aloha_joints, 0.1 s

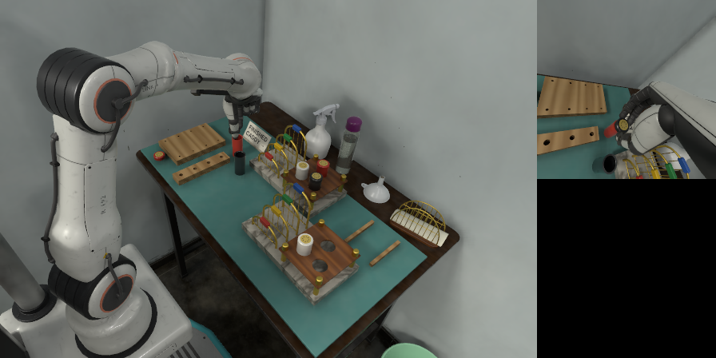R joints -18 12 104 25 40 -66, 608 281 143, 2 3 -100, 64 76 4, 28, tips 22 42 176, 34 93 178, 9 90 177, -14 61 80, -31 59 73. Torso joints 362. Base. Camera 44 -465 808, 51 52 -69, 75 -66 5
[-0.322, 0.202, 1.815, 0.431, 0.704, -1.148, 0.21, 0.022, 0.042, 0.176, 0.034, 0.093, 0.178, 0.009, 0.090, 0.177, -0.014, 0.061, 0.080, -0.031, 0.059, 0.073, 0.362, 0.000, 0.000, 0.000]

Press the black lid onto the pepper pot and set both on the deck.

[-0.255, 0.116, 1.917, 0.445, 0.723, -1.205, 0.10, 0.024, 0.058, 0.172, 0.033, 0.084, 0.176, 0.008, 0.084, 0.175, -0.014, 0.062, 0.079, -0.030, 0.059, 0.073, 0.362, 0.000, 0.000, 0.000]
